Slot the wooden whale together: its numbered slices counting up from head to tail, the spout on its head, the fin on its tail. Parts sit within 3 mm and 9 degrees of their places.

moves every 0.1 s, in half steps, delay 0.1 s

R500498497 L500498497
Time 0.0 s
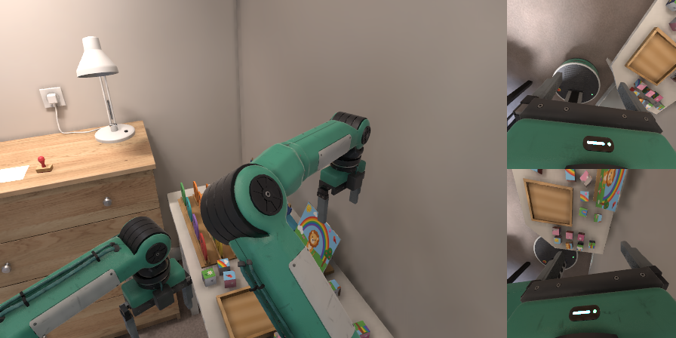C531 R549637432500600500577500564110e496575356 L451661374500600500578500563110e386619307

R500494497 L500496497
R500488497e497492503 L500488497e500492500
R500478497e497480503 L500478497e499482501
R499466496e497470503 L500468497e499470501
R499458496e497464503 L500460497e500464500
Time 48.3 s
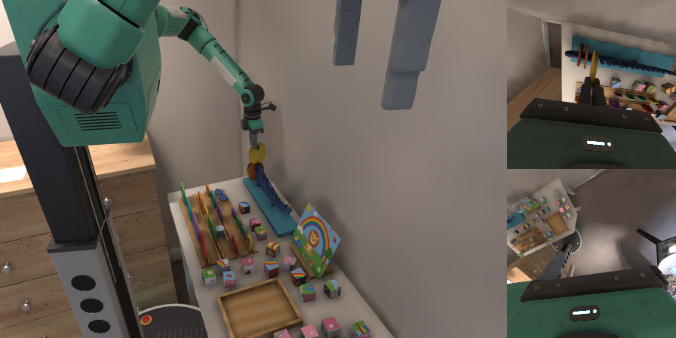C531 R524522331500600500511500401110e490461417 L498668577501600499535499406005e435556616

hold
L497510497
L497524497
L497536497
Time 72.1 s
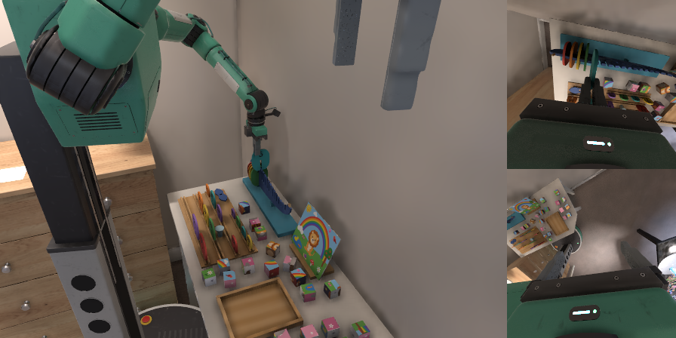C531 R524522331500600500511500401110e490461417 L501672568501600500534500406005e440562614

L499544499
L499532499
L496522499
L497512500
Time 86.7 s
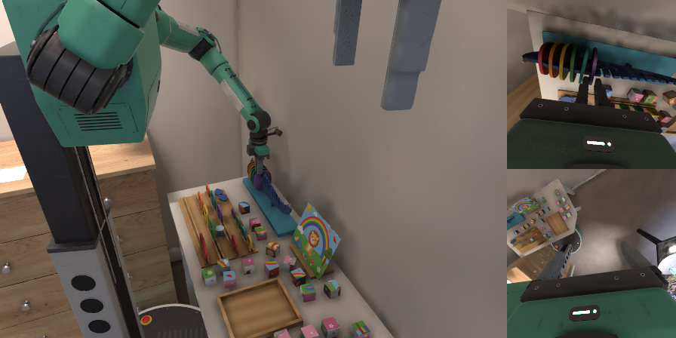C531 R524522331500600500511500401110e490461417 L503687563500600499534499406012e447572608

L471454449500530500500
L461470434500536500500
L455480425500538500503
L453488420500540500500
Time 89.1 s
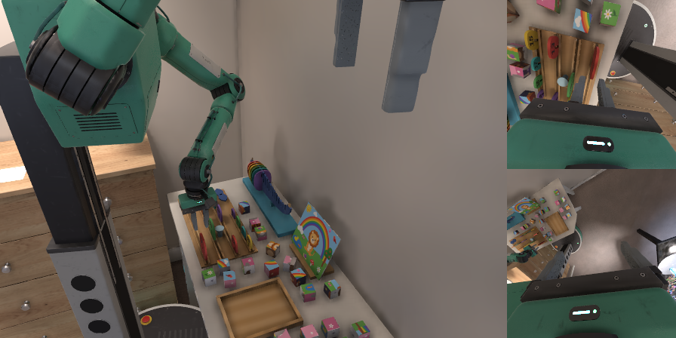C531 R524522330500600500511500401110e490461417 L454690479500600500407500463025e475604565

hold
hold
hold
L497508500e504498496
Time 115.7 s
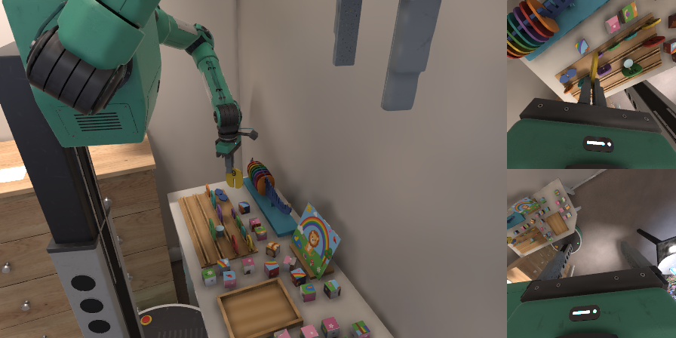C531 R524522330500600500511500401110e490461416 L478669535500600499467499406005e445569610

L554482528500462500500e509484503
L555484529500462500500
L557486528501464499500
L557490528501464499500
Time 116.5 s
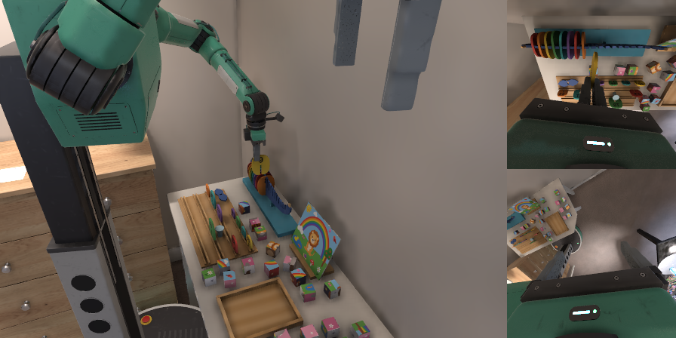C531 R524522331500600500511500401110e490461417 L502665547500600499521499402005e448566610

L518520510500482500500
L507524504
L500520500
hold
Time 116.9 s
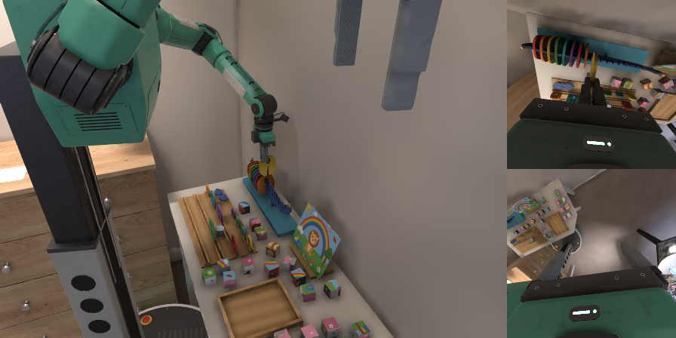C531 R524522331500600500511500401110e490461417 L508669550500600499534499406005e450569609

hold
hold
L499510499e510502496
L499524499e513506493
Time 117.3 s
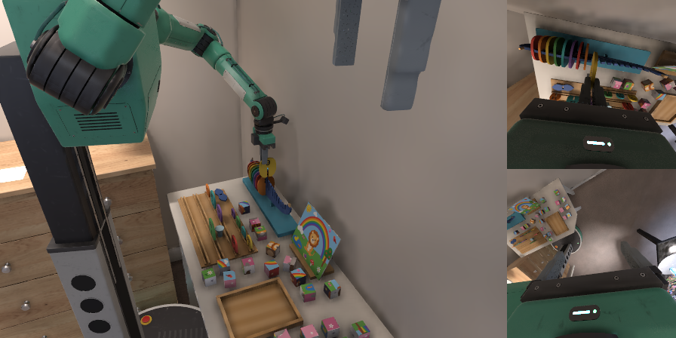C531 R524522331500600500511500401110e490461417 L507670550500600499534499406005e450569608

L499536499
L497542497
L496544499
L496542499
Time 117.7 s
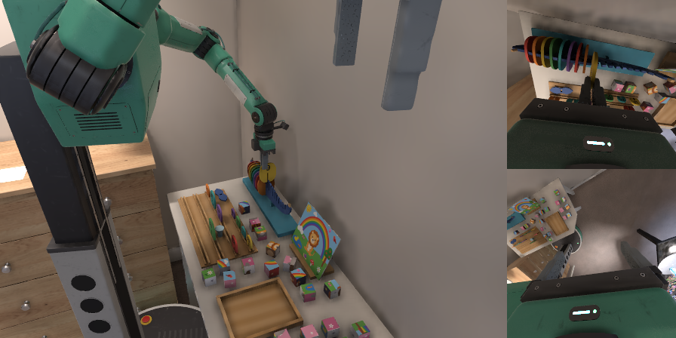C531 R524522330500600500511500401110e490461417 L508678550500600499534499406005e452573606

L499532499
L499520499
L500512500
hold
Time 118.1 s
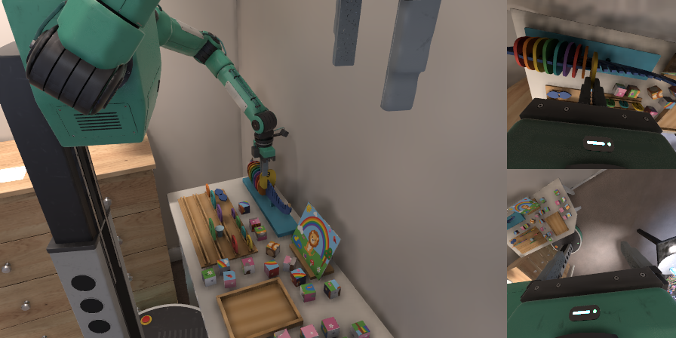C531 R524522330500600500511500401110e490461417 L508684550500600499534499406005e453575604

L499504499
L497504497
L497504497
hold
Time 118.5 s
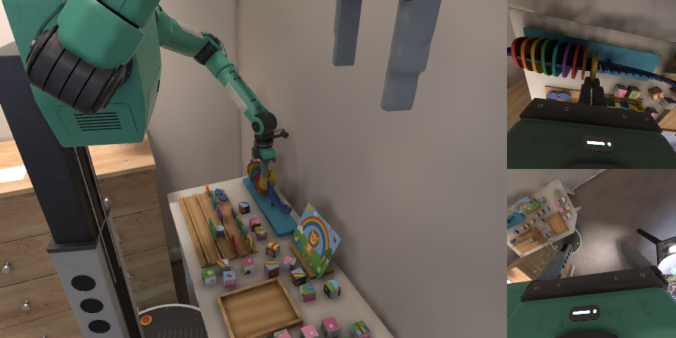C531 R524522330500600500511500401110e490461417 L508685550500600499534499406005e453576604

hold
hold
L499508499
L499516499
L499526499
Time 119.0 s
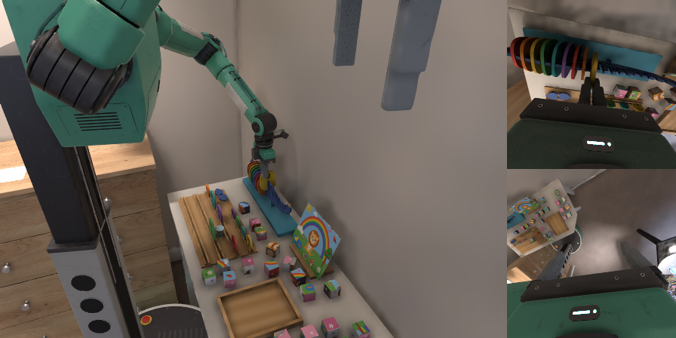C531 R524522330500600500511500401110e490461417 L508686550500600500534500406005e453577604

L499530499
L499532499
L496528499
L497522500
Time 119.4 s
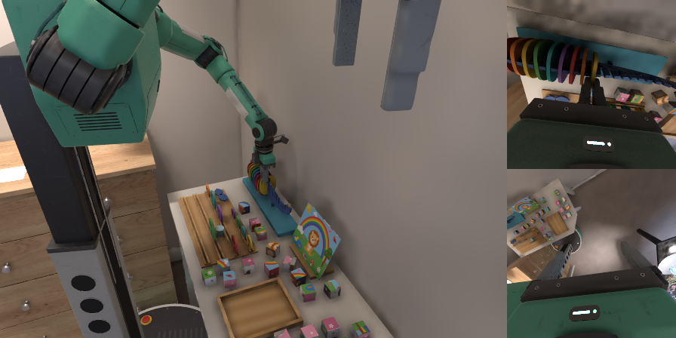C531 R524522330500600500511500401110e490461417 L508691550500600499534500406005e454580602

L499514499
hold
hold
hold
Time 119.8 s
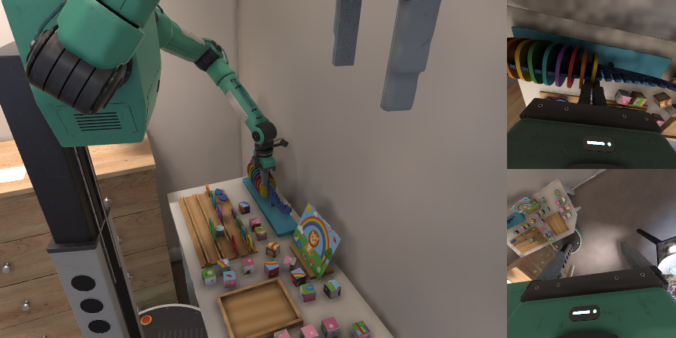C531 R524522330500600500511500401110e490461417 L508694550500600499534499406005e454581601

hold
L499502499
L497500497500500500510
L497500497500500500507
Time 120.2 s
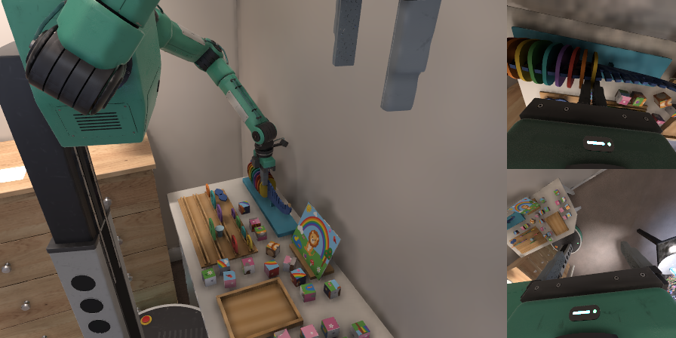C531 R524522330500600500511500401110e490461417 L508694550500600499534499406005e454581601

hold
hold
L499494499
L499484499
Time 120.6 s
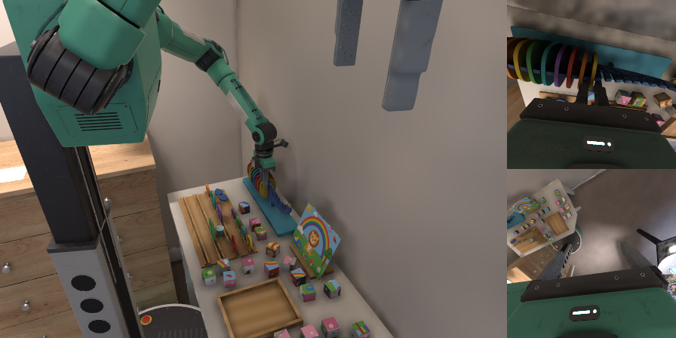C531 R524522330500600500511500401110e490461417 L508695550500600499534499406012e454581601

L500470497e503482508
L497452497499502499500e500472514
L496440496500506500500
L481448485500518500500
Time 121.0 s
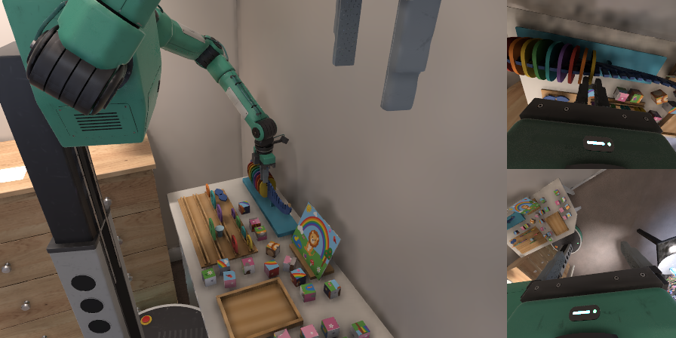C531 R524522330500600500511500401110e490461417 L508689549500600499534499406012e454578603

L470462471500530500500
L460476461500536500500
L456484457500538500503
L453492457500538500500
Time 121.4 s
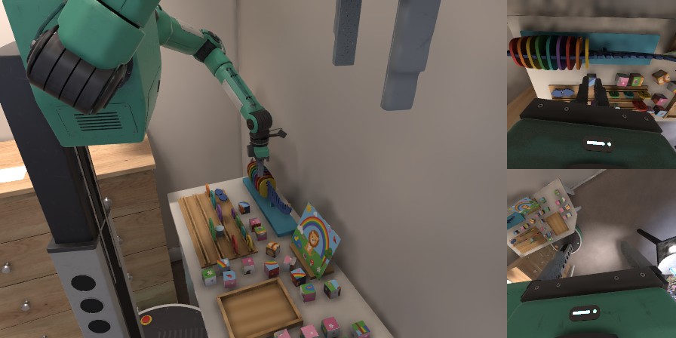C531 R524522331500600500511500401110e490461417 L503680544501600499516499401012e452574605

L451496455500538500500
L453498454500538500500
L451500455500540500505
L451502455500540500500e517508489
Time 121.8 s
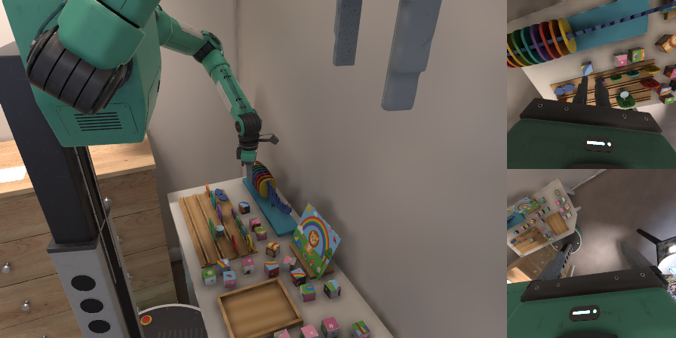C531 R524522330500600500511500401110e490461417 L493679535501600499488499401015e452575605

L451504455500538500500
L453506454500538500500
L453506454500538500505
L453508454500538500500
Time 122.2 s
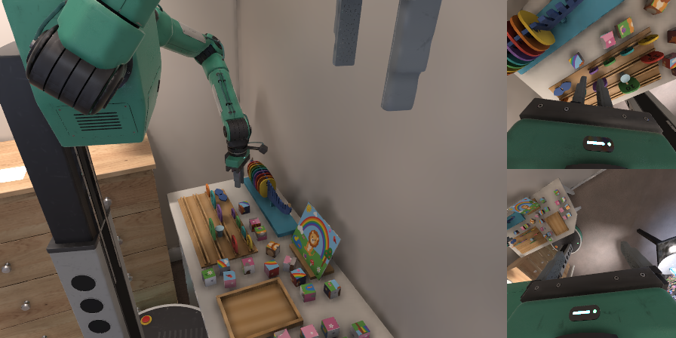C531 R524522330500600500511500401110e490461417 L483680526501600499461499408020e455578602

L453510457500538500500
L453512457500538500500
L454514458500538500500
L454516458500538500500e527524470
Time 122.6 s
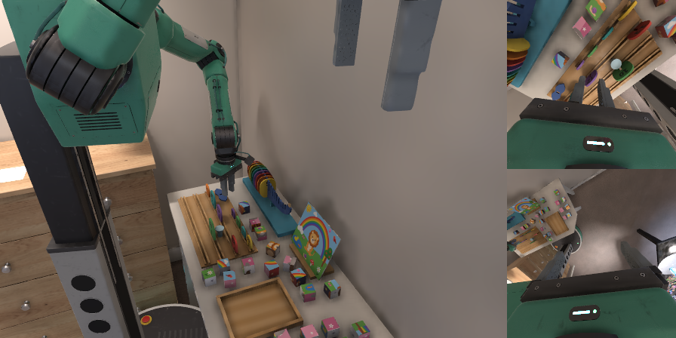C531 R524522330500600500511500401110e490461417 L474683517500600499437499423025e458583598

L454518458501540501500
L457522458500540500500
L457526461500538500500
L464530468500534500500
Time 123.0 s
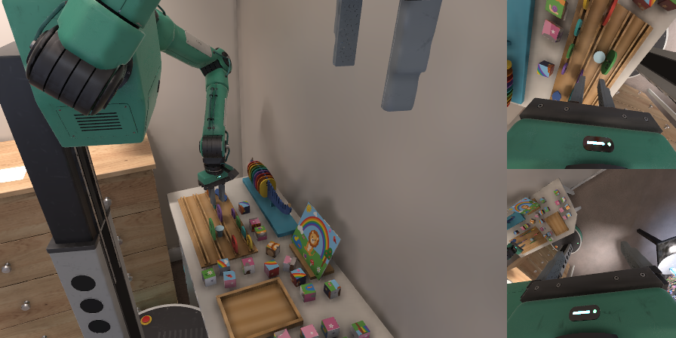C531 R524522330500600500511500401110e490461417 L463688507500600499415500447025e464590589

L474532478500528500500
L484528487500520500500
L491520494500512500500
L496510499
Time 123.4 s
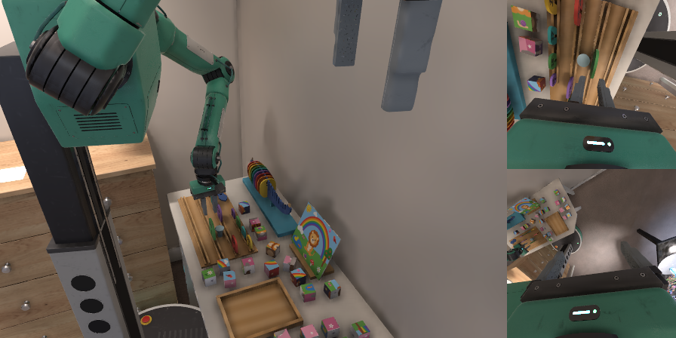C531 R524522330500600500511500401110e490461417 L459693503500600499407500462025e465594585

L499504501
L500500500
hold
hold
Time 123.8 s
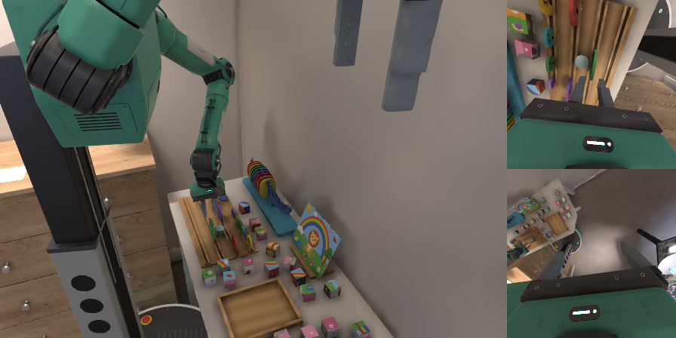C531 R524522330500600500511500401110e490461417 L459695503500600499407500464025e466595585

L499506499
L499516499
L497526497e506508489
L497528497
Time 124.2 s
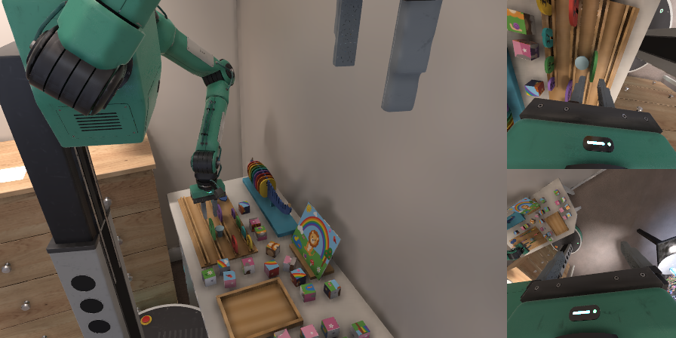C531 R524522330500600500511500401110e490461417 L459697503500600499407500464025e465596584

L499524499
L497518500
hold
hold
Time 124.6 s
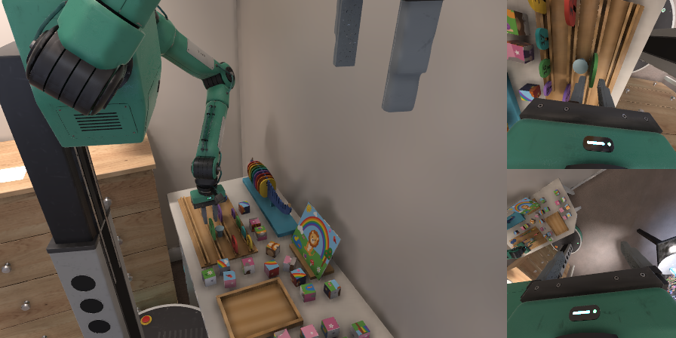C531 R524522330500600500511500401110e490461417 L459702503500600499407500464025e466598582

hold
L500500500500500500475
hold
hold
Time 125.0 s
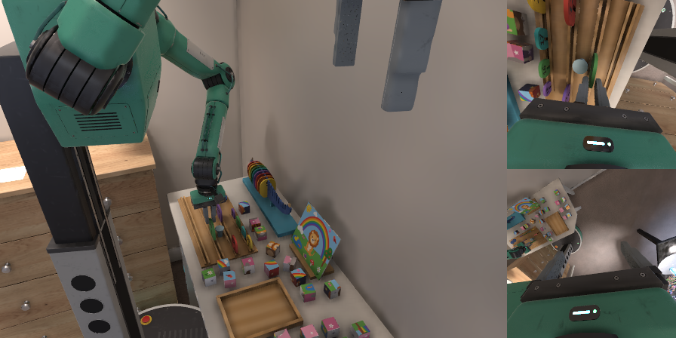C531 R524522330500600500511500401110e490461417 L459702503500600499407500464006e466598582

hold
L497492500
L497480500
L499462499500496500500
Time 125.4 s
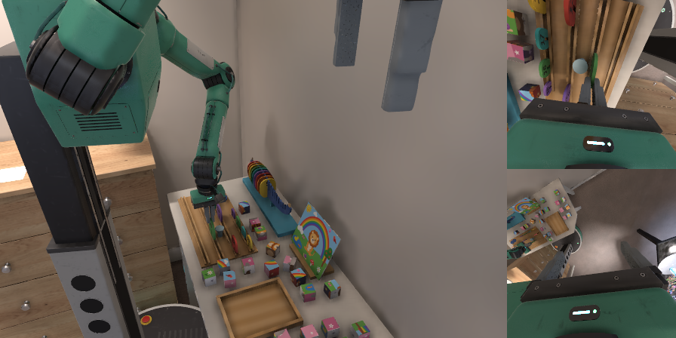C531 R524522330500600500511500401110e490461417 L459701503500600499407500464005e466598582

L500448500500488500500
L501438504500480500500
L506432506500470500500e493472530
L511430511500464500500e492470531
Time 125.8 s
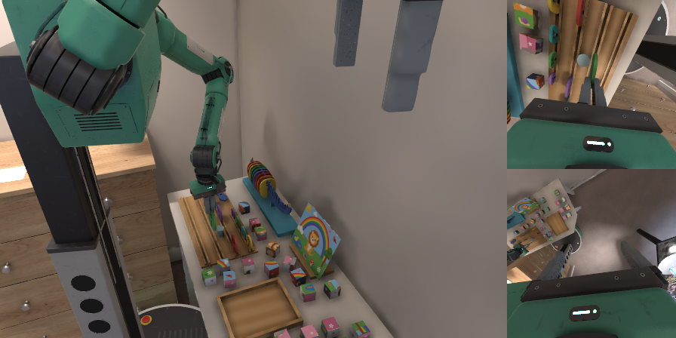C531 R524522330500600500511500401110e490461417 L459688503500600499413499451005e464593587

L519430515500462500500e488468533
L523436522500462500500e483466534
L531440528500462500500
L538446532500462500500
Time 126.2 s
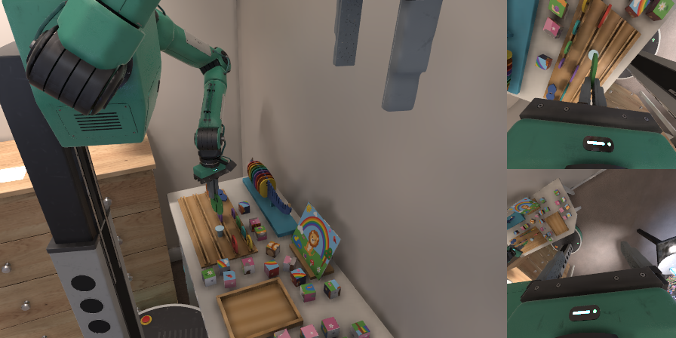C531 R524522330500600500511500401110e490461416 L464676507500600499427499432005e462587593

L543454536500460500500
L546462539500460500500
L547468543500462500500
L550474546501462499500
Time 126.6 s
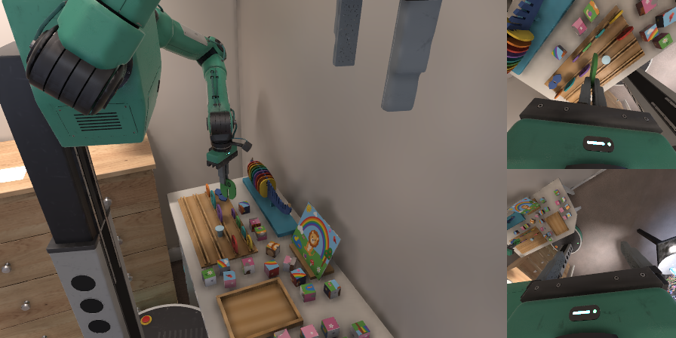C531 R524522330500600500511500401110e490461417 L473667515500600499449499414005e457580600

L553478546501462499500
L554484545500462500500e490470518
L554488548500462500500e492472514
L556492549501462499500e492480511
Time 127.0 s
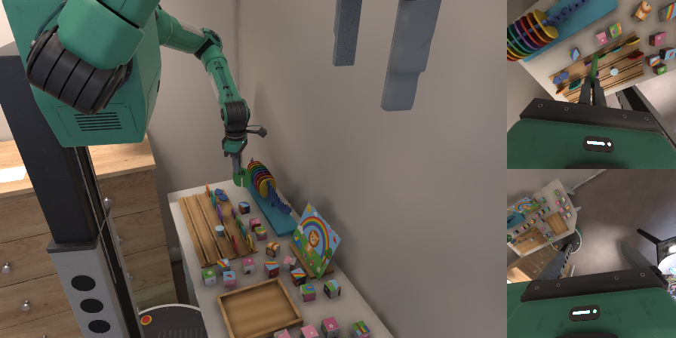C531 R524522330500600500511500401110e490461417 L485663525500600499475499403005e453573605

L554496548501460499500e493484510
L553502546500460500500
L554504548500462500500
L554510548501462499500
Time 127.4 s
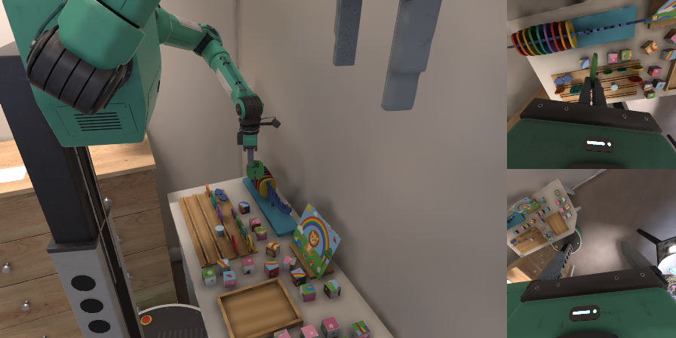C531 R524522330500600500511500401110e490461417 L497663535500600499503499400005e452569607

L553516543500462497500
L544520538499466499500
L531524528500472500500
L519528515501482499500
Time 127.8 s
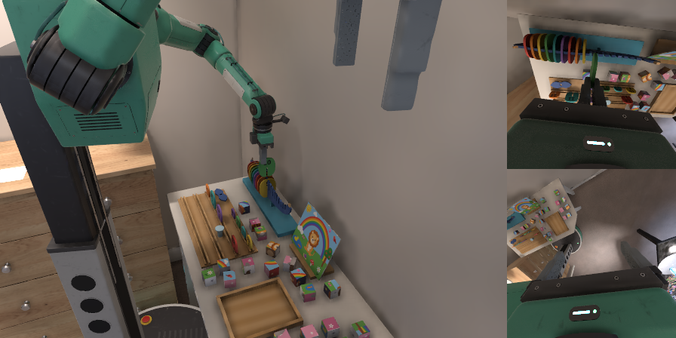C531 R524522331500600500511500401110e490461417 L507667544500600499529499404005e451570607

L506528506501492499500
L499520501
hold
L497502497500500500500
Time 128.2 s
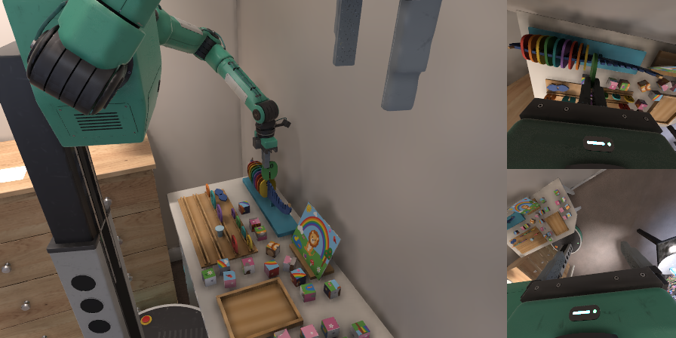C531 R524522330500600500511500401110e490461417 L509672546501600499535499406005e452572606

hold
hold
L499508499
L499522499
